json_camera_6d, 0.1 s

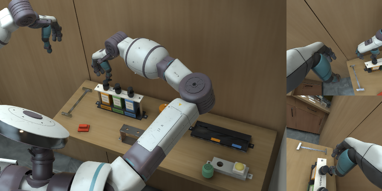R -185 -99 1779, 7 73 68, -66 -48 58, 38, tips 22 29 153, 34 88 154, 8 88 154. L -391 -227 1634, 7 73 68, -20 68 -70, 64, tips 21 -16 153, 34 -100 155, 9 -100 155. Camera 1301, -7 -73 -68
{"right": {"position": [-0.185, -0.099, 1.779], "rotation": [-0.745, 0.490, -0.453, -0.664, -0.478, 0.575], "gripper": 0.038, "thumb": [0.022, 0.029, 0.153], "index": [0.034, 0.088, 0.154], "middle": [0.008, 0.088, 0.154]}, "left": {"position": [-0.391, -0.227, 1.634], "rotation": [0.978, 0.086, -0.191, -0.197, 0.682, -0.704], "gripper": 0.064, "thumb": [0.021, -0.016, 0.153], "index": [0.034, -0.100, 0.155], "middle": [0.009, -0.100, 0.155]}}

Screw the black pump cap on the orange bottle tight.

{"right": {"position": [-0.172, -0.088, 1.767], "rotation": [-0.744, 0.492, -0.451, -0.664, -0.477, 0.575], "gripper": 0.038, "thumb": [0.021, 0.029, 0.154], "index": [0.034, 0.088, 0.154], "middle": [0.008, 0.088, 0.154]}, "left": {"position": [-0.391, -0.227, 1.633], "rotation": [0.978, 0.086, -0.190, -0.197, 0.683, -0.704], "gripper": 0.064, "thumb": [0.021, -0.015, 0.153], "index": [0.034, -0.100, 0.155], "middle": [0.009, -0.100, 0.155]}}
